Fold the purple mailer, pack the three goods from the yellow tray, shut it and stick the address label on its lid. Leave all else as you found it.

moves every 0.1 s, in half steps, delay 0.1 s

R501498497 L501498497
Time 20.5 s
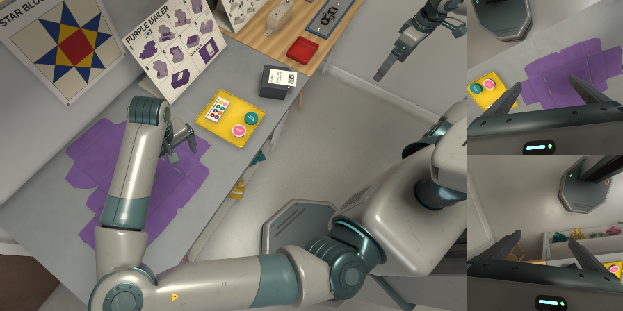C566 R639672411500600500423500437128e721625403 L458681325500600500423500436128e456626240

L500498500
L501498504503502501500
L497500514505504504500
L494500526509508506500
L491500540514512510500
L488500554519516511500
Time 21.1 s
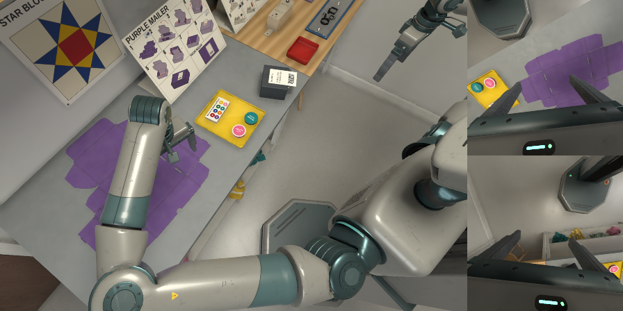C566 R639672410500600500423500437128e721625403 L458681327498600502421500439128e456626241

L485498568525520515500
L483496582530526519500
L482490594533530524500
L483484608537536526500e497504521
L487474620540540531500
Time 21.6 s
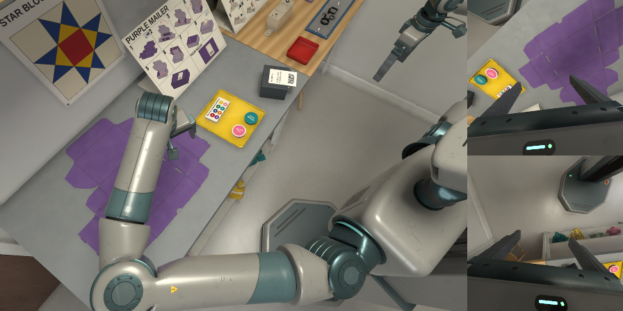C566 R639672410500600500423500437128e721625403 L454681342488597521412500452128e455628244

L492462631545546535500
L499450638547550538500
L510438643551556543500
L522426647552560549500
L538412648556564554500
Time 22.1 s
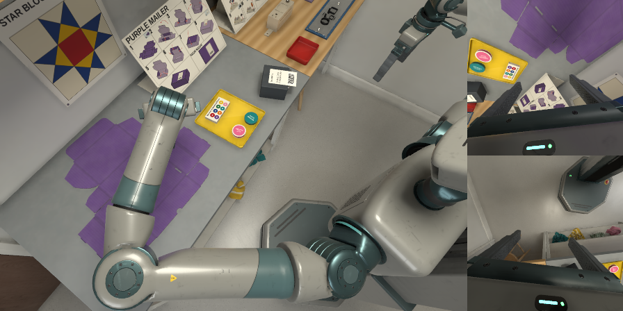C566 R639672411500600500423500437128e721625403 L453673369479582553403487481128e455629249

L554402647558566560500e496518537
L568396640556568566500e497518538
L582398633556570573500e497518543
L592410619554570577500e499518544
L598424603550568582500e499522549
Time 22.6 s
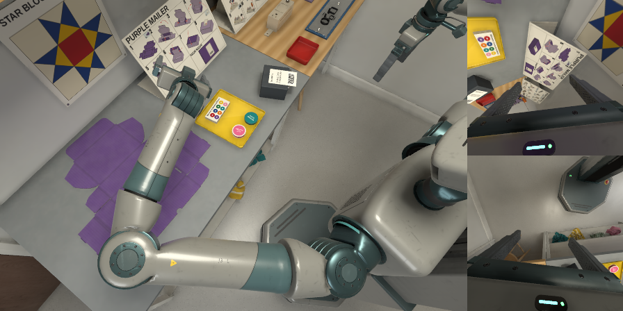C566 R639672411500600500423500437128e721625403 L464655398484547587416447513128e454632256

L599440585548564586500e500520546
L594454572545560588500e501522548
L585466558542556590500e501520545
L577478547540552591500e502522542
L570492535536548592500
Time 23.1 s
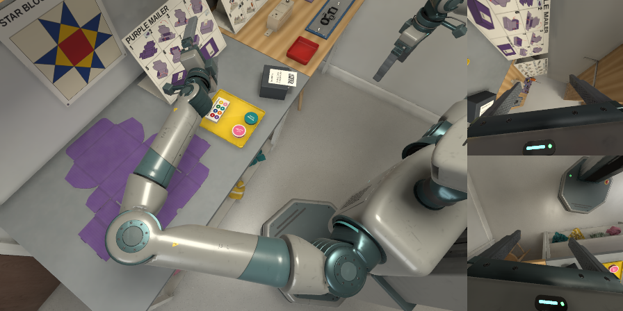C566 R639672411500600500423500437128e721625403 L482644415506515599468407516128e454635265

L567508525534548593500
L569528516529548594500
L568550507527548593500
L568566500524548592500
L565582492520550590500e504522534
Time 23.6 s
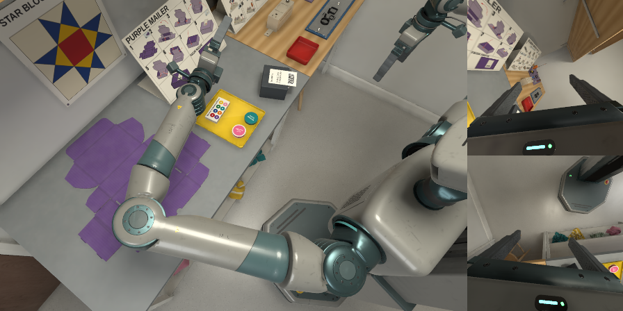C566 R639672411500600500423500437128e721625403 L496648420532507594534406495128e455638272

L561592483516552588500e504520531
L557598474512554586500e506512534
L550596466509554585500e507508532
L541594460506554580500
L530588455503554575500
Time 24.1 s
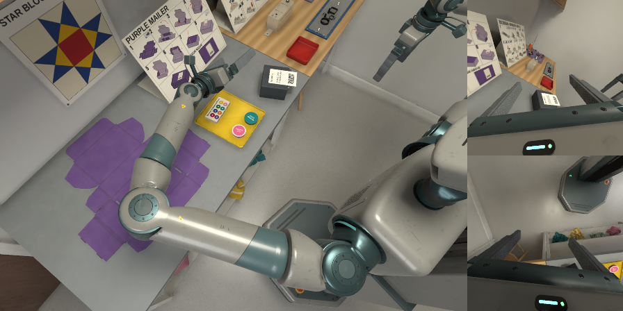C566 R639672411500600500423500437128e721625403 L507666416555525580575443466128e455641278

L516584453498552572500e510490529
L504578452494548567500e510490529
L490574453494544562500e510492529
R501498497 L480566456492538556500e510490525
L472560459490534550500e510492525
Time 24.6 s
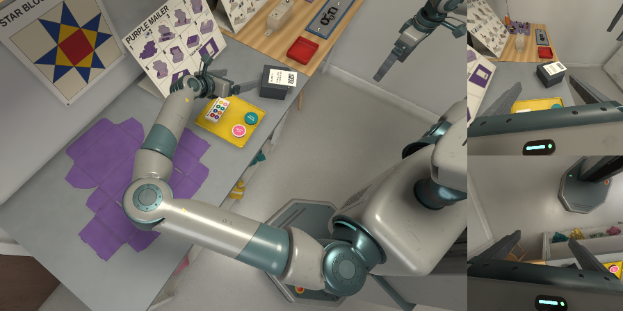C566 R639672411500600500423500437128e721625403 L510683408561554559577479440128e457640283

L464552461490530546500e508494523
L465544466489526541500e509490520
L465536470490522536500e508492519
L468530474491516530500e506496515
L471524479492512524500
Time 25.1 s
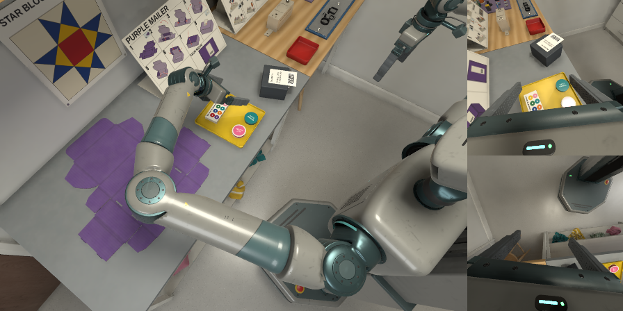C566 R639672411500600500423500437128e721625403 L503693401552574544568496427128e458638286

L478516481495510518500
L484510487495506511500
hold
hold
hold
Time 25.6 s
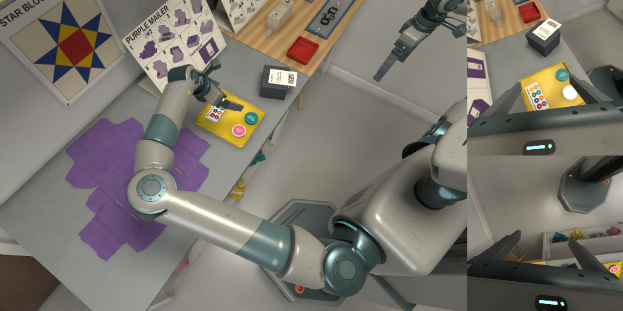C566 R639673411500600500423500437128e721625403 L499696398547580538564499423128e459637287

hold
hold
hold
L502496496
L501496494
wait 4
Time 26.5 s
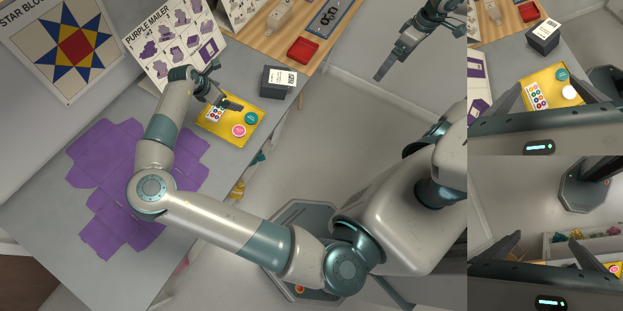C566 R639673411500600500423500437128e721625403 L500696398546580538564499423128e459637287

hold
R502500499500502500500
R502500499499506503500
R503502501498508504500
R504504502498512504500
R504508502496516505500e512518497
R505512504496520508500e514522493
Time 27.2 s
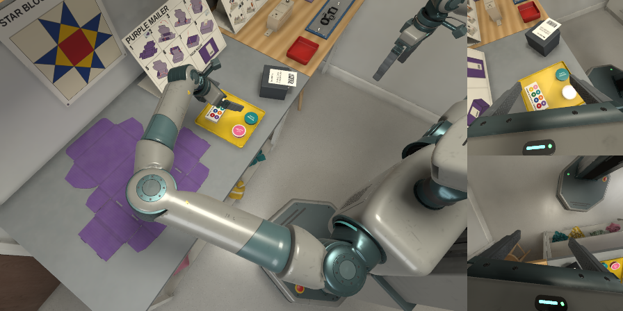C566 R640673411498600498420498440128e722627403 L499696398546580538564499423128e459637287

R505514504494522509500e517528493
R506516506492524510500e520538494
R503518505492528510500e515540497
R502522506491530511500e517546496
R497524507489532512500e513550498
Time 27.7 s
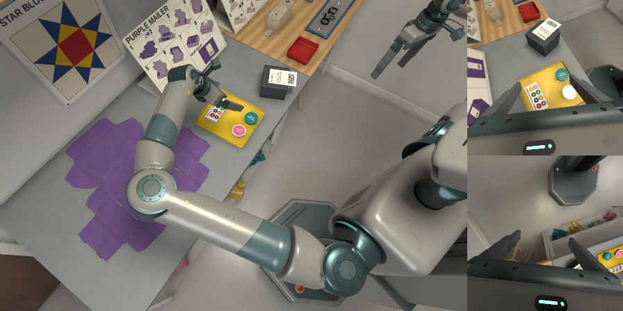C566 R641677413491599494412490455128e726634402 L500696398546580538564499423128e459637287

R496528508487534513500e512558499
R490530507486536515500e508564502
R485534506484536516500e507570503
R477536506481536515500
R469538504478536515500
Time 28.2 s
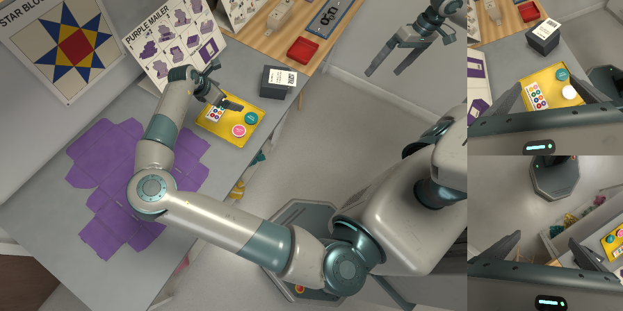C566 R639683415480597488405478478128e729647402 L500696398546580538564499423128e459637287

R463540503477536513500e487578516
R455540501476536514500e481586518
R446540498475534512500e472588523
R436538495472532512500e465584526
R427536492472530509500e452582532
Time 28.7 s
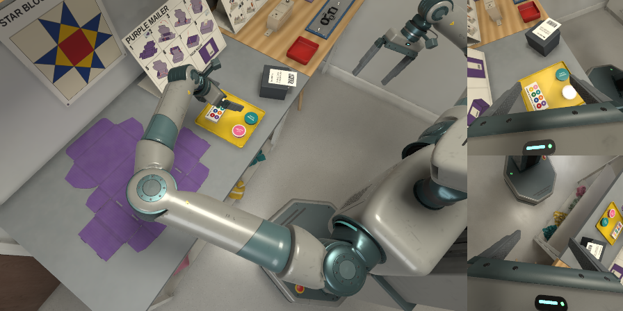C566 R631691416467592479406468507128e726664404 L500696398546580538564499423128e459637287

R416534489472528509500
R406530486471524507500
R398526482472522505500e416576547
R391520477472520502500e408566550
R386514471473518499500e398554552
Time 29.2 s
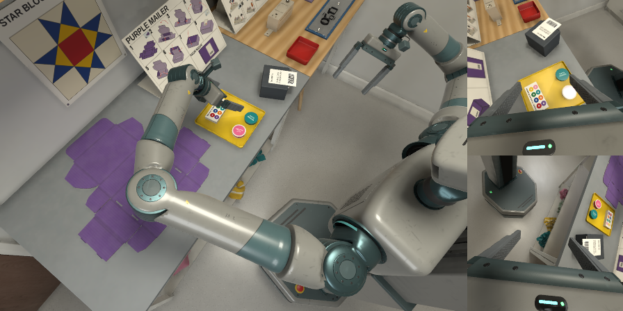C566 R613698414458585468410468530128e715679412 L500696398546580538564499423128e459637287

R382510464473516496500e389544553
R378504459477514494500e386532553
R378500455480512492500e381520552
R376496449482510491500e372508550
R380492444484508487500e368498548
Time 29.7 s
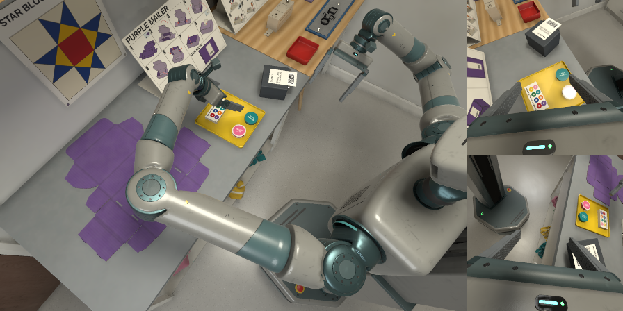C566 R590700407458580458413478544128e693687422 L499696398546580538564499423128e459637287

R382490440489508483500e367482546
R387486436492508481500e367470542
R393486435497508481500e368458536
R400486435500508478500e369448531
R407488435504508478500e371442524
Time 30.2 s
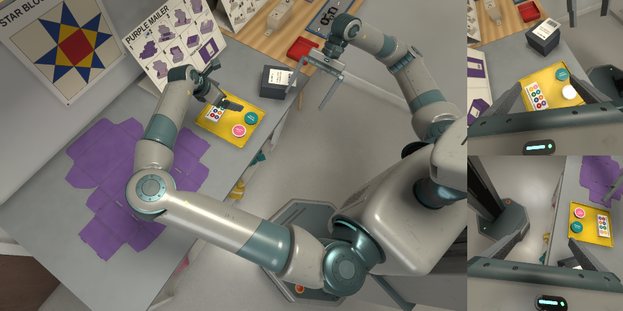C566 R567698395466582454414492550128e667684431 L499696398546580538564499423128e459637287

R416490436507508478500e374434517
R423490439512510478500e382428512
R430492443514512478500e385418505
R436494449517512479500e391414499
R445496455518514480500e402414494
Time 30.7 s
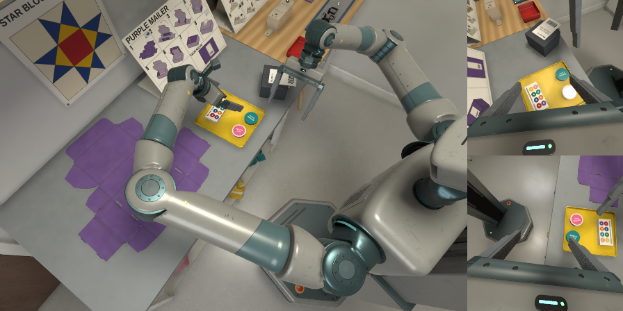C566 R550697383477589461417503555128e642670435 L499696398547580538564499423128e459637287

R451498460521514481500e408414489
R459500468522516483500e417410484
R462500473523514484500e422416481 L502496499501500502500
R468502478523516484500e429420478 L502498499
R473500485523516487500e433420473
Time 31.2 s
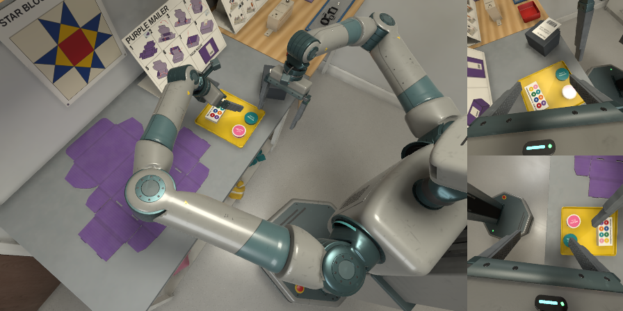C566 R541697376487596476423505564128e624652432 L499696398546580538564500423128e459637287

R477500491524516489500e443426473
R479500495523514492500e450432473
R483500497522514493500e455438473
R486500500520512494500e459442472
R489500502518512495500e466450475
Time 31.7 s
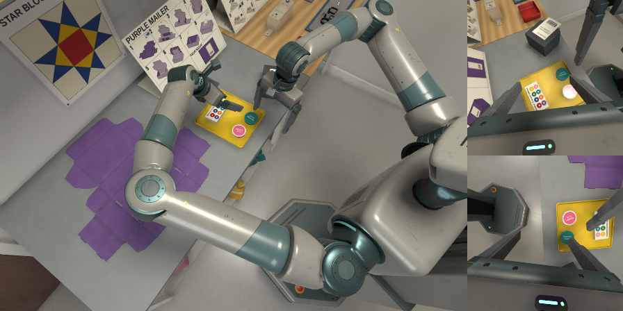C566 R536698374492599493430500572128e613638427 L499696398546580539564500423128e459637287

R492498503517510496500e473456477
R493498504514510495500e478464481
R495496503511508498500e482472483
R498498504509506499500
R499498503
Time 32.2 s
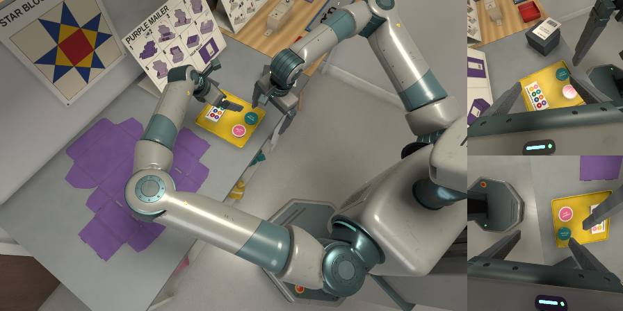C566 R534698375495600503435495576128e607628422 L499696398546580539564500423128e459636287

R501498502504502499500
hold
hold
hold
hold
hold
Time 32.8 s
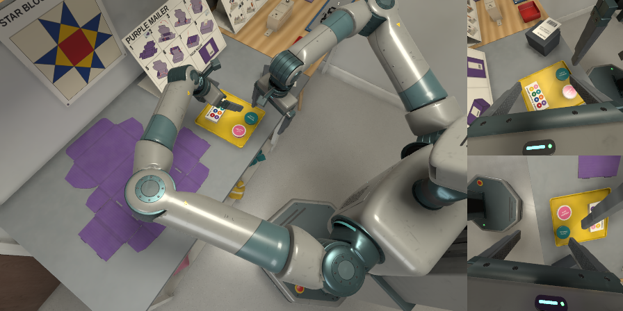C566 R534698375496600505436493577128e606627421 L499696398546580539564500423128e459637287

R503498498
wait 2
B500503501
B500510504
R502498499 B501521508
B501533512
B502544516
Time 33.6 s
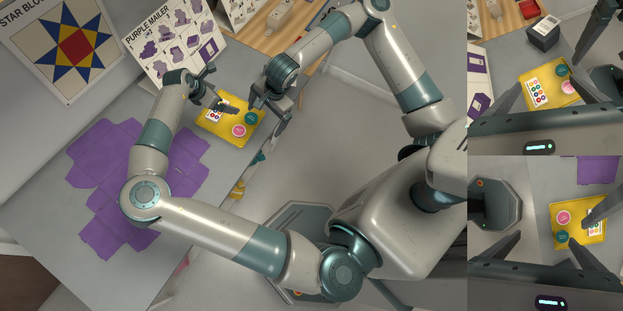C566 R529698371495600505435493576128e601627419 L494696393545580539565500424128e456637283

R496498493 B502553519
B502559522
B501564523
B501568525
B501569525
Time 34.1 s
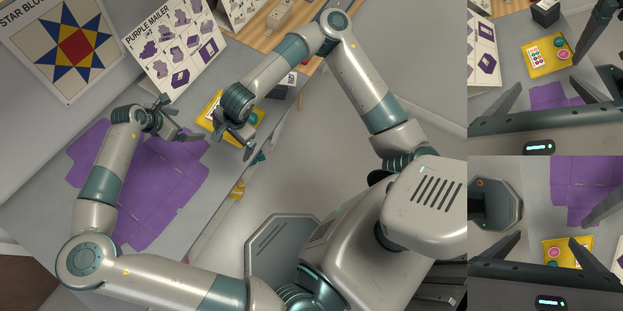C566 R498698345495600505430493571128e569626400 L461696365542580543571500429128e434637254

B501568525
B501565524
B502560522
B502552520
B501544517
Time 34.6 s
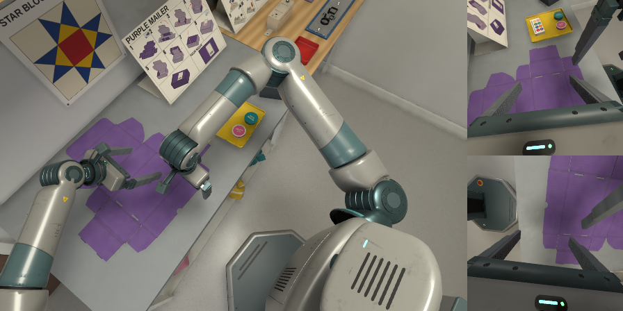C566 R466697313495600505424493564128e532626373 L428696329539580546577500436128e410637216

B501534513
B501523508
B501512504
hold
hold
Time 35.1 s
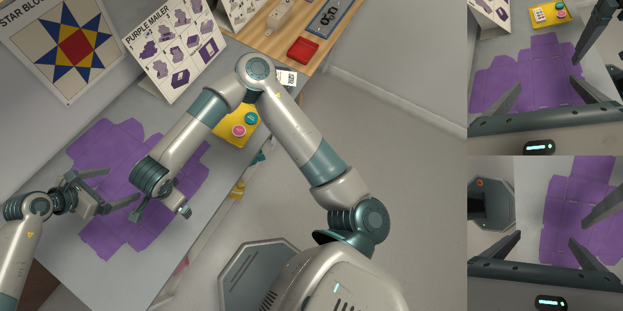C566 R455697299495600505422493562128e516626360 L416696314537580548579500438128e400636198

hold
hold
hold
hold
hold
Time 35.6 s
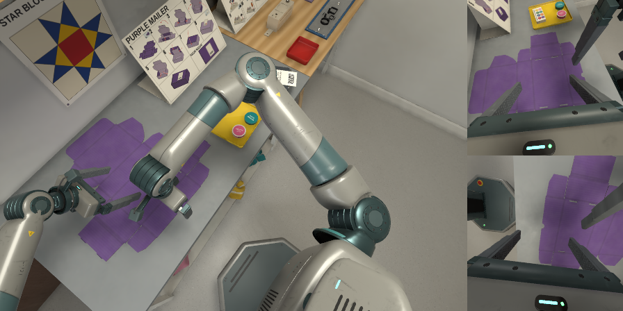C566 R455697300495600504422493562128e516626360 L416696314537580547579500438128e400637198

hold
R503498501500500500460 L504526499500500500460
R502502499500500500460 L503554498500500500460
R493524497500502500460 L504580495500500500474
R485548496500502500485 L502588496
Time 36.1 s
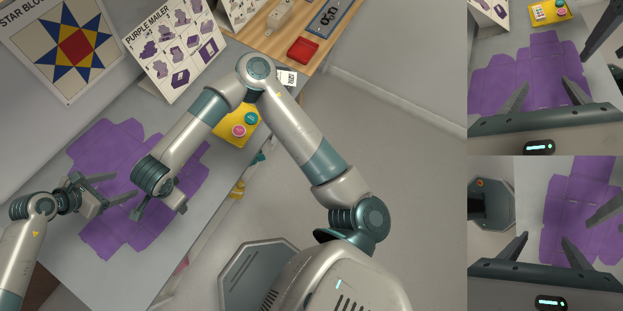C566 R455698300495600504422493562080e516626360 L416700314537580547579500438084e400638198

R479568495499504498500 L503590498500498500500
R478578496499504498500 L503590498
R475582495498506501500 L505588497e497544507
R475582495498506501500 L505582497
R475582495 L503566498
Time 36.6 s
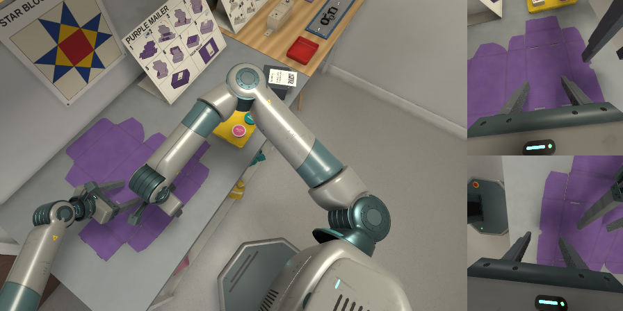C566 R450712299496600504423494564075e511634359 L417719314537580548579500439084e398648198

R475578495498504501500 L503552498
R481570496500504500500 L502540499
R487556499 L502532499
R493534500 L503522498
L503522498
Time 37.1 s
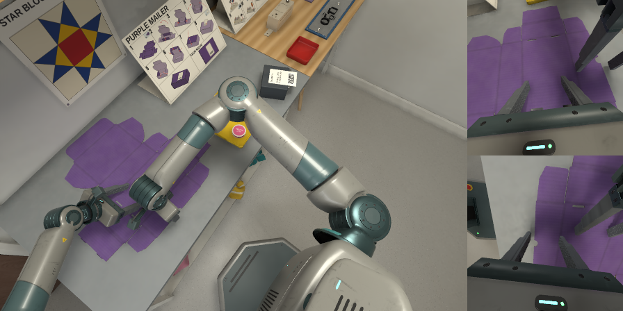C566 R446726298496600504425495566075e506644357 L417727314537579548579500439084e398653198

hold
hold
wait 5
R499498503
hold
hold
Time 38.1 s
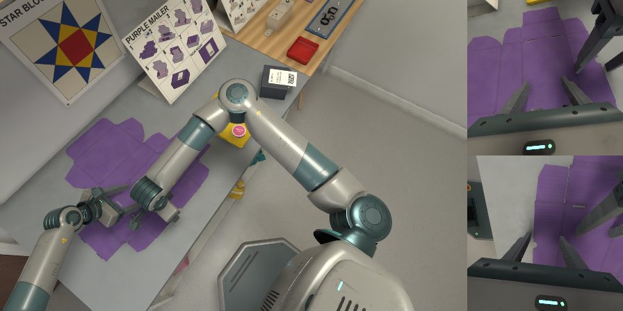C566 R446727298496600504425495566075e506646357 L417727314537579549579500439084e398654198

hold
R498504501
R497510502
R491510508
R485506513
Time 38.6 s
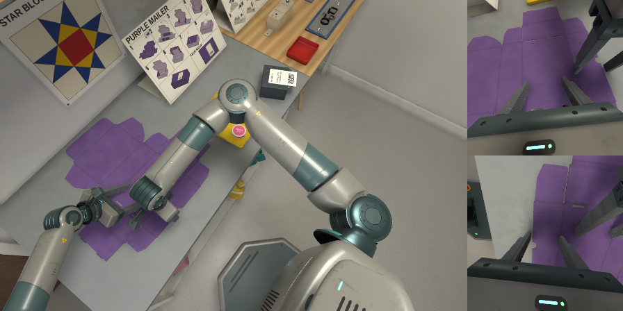C566 R445728299496600504425495566075e506646356 L417727314537579549579500439084e398654198

R486502512
R490502509497500502500
R491500508489502512500
R491498508479502522500e554518548
R492496510472502531500
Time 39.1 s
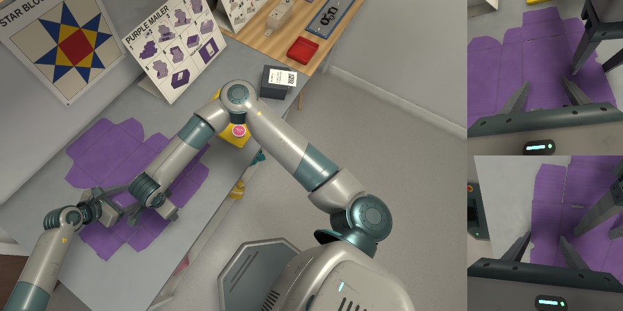C566 R444728299495600500425497566076e507648357 L416727314537579549579500439084e398654198

R494496509471500532500
R491496508478494525500
R489498505487488516500
R488500503496482508500
R488498501501478504500
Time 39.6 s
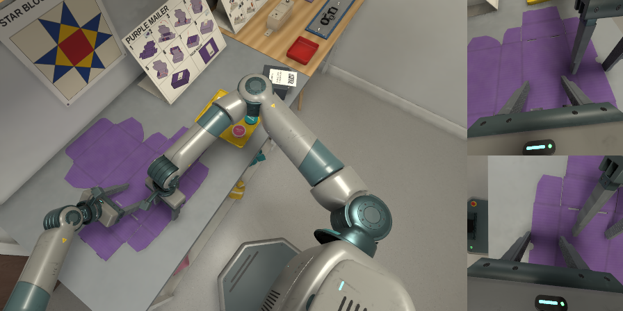C566 R444728299481597482423497563076e519653367 L416727314537579549579500439084e398654198

R490494500506484508500
R491486501507490514500
R492472506507498524500
R490456509504502534500
R485444517501506540500
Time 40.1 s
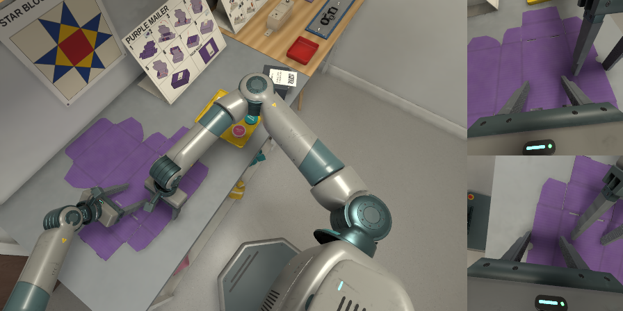C566 R443726299476596483418490556076e520653368 L416727314537579549580500439084e398654198

R479438522497506538500
R468448531488506525500
R460468537477506508500
R465504534466502489500
R474532525463500477500
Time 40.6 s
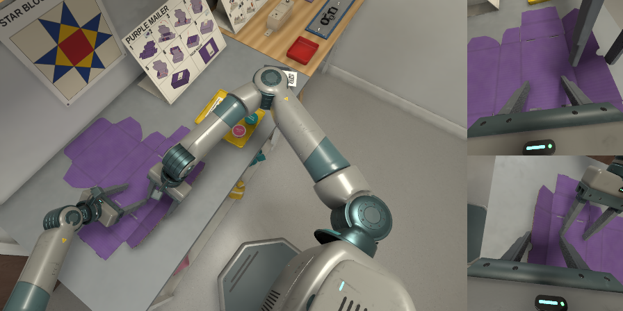C566 R440717303461589476422482560077e529653374 L416727314536579549580500440083e398654198

R484536516471498479500
Re492522496
R493512507
hold
hold
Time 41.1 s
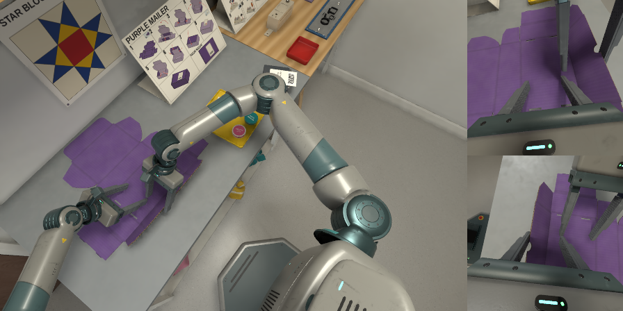C566 R438721304473588461420502560076e529659374 L416727314536579549580500440083e398654198

hold
R494504506502502503460
R494504506501502502460
R493506507501502502460
R497504502501502502463
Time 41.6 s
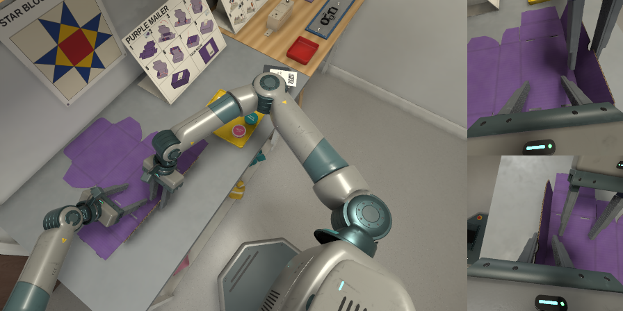C566 R438721305472588462421500561026e530659374 L416727314536579549580500440083e398654198

R498502501
hold
R505500497499500498500
hold
hold
hold
